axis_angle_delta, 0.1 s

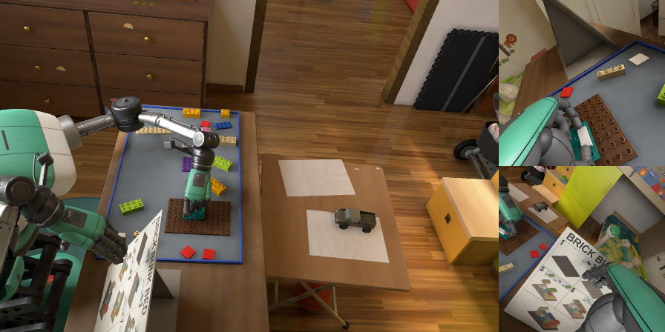R 423 -206 1032, 0 0 -100, 100 0 0, 96, tips 15 -12 123, 21 106 124, 4 106 125, -13 107 122, -28 104 102. L 601 88 805, -15 -1 -99, 0 100 -1, 16, tips 18 -25 107, 18 -67 109, 7 -45 63, -10 -42 56, -22 -41 51. Base. Camera 648 -717 1821, 10 70 -71, 99 -3 11

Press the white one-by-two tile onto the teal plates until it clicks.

left position: -0.1 -0.1 -0.6; rotation: -0.48 0.87 -0.08 0.2; gripper: 0.1; thumb: 0.0 -0.8 -0.4; index: 0.1 1.1 -0.5; middle: 0.0 0.1 0.0; ring: 0.0 0.0 0.0; little: 0.0 0.0 0.0
base: 0.0 0.0 0.0
